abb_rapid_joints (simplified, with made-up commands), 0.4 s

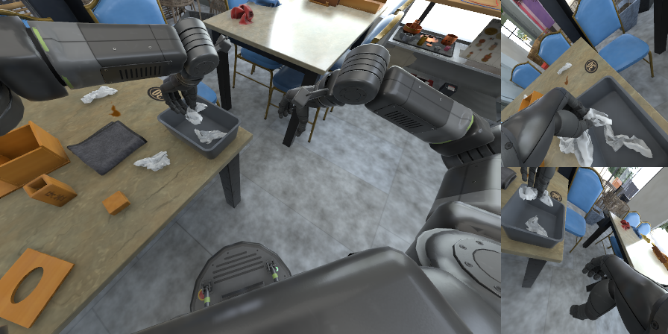R joints 72 68 -51 129 64 -81 46, 455 -253 143, 0 0 -100, 98 19 0, 68, tips 15 5 125, 21 88 126, 4 88 126, -12 89 122, -28 89 109. L joints 115 7 -107 78 74 -90 108, 596 26 139, -1 0 -100, -79 -62 1, 0, tips 16 -40 125, 22 -53 126, 3 -47 125, -12 -47 122, -28 -49 109. Torso joints 191. Base. Camera 139 -24 498, 48 -17 -86, -27 -96 4
T_ROB_R: MoveAbsJ [72.0,67.7,-51.5,128.9,64.2,-80.5,45.5], v10, fine, tool0;
T_ROB_R: g_MoveTo 68.1;
T_ROB_R: Set_thumb [15.1,5.1,124.6];
T_ROB_R: Set_index [21.1,88.0,125.6];
T_ROB_R: Set_middle [3.9,88.3,125.5];
T_ROB_R: Set_ring [-12.5,88.6,121.7];
T_ROB_R: Set_little [-27.6,89.0,109.3];
T_ROB_L: MoveAbsJ [114.6,6.5,-107.3,77.6,74.0,-90.3,108.2], v10, fine, tool0;
T_ROB_L: g_MoveTo 0.0;
T_ROB_L: Set_thumb [16.0,-40.0,124.9];
T_ROB_L: Set_index [21.6,-52.6,126.3];
T_ROB_L: Set_middle [3.0,-46.9,125.4];
T_ROB_L: Set_ring [-12.4,-46.9,121.9];
T_ROB_L: Set_little [-27.9,-49.2,108.7];
Set_torso [191.2];
Set_base [0.0,0.0,0.0];

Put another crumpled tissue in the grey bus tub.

T_ROB_R: MoveAbsJ [67.2,86.6,-48.0,130.2,75.7,-67.8,34.1], v200, fine, tool0;
T_ROB_R: g_MoveTo 68.6;
T_ROB_R: Set_thumb [15.1,4.9,124.4];
T_ROB_R: Set_index [21.0,87.8,125.3];
T_ROB_R: Set_middle [4.4,88.1,125.6];
T_ROB_R: Set_ring [-12.3,88.9,121.5];
T_ROB_R: Set_little [-27.9,91.0,109.2];
T_ROB_L: MoveAbsJ [107.7,1.8,-111.4,71.0,69.9,-84.0,109.6], v200, fine, tool0;
T_ROB_L: g_MoveTo 0.5;
T_ROB_L: Set_thumb [20.3,-77.6,103.7];
T_ROB_L: Set_index [19.1,-29.1,114.9];
T_ROB_L: Set_middle [5.7,-36.3,119.2];
T_ROB_L: Set_little [-27.8,-49.2,108.7];
Set_base [0.1,0.3,0.0];
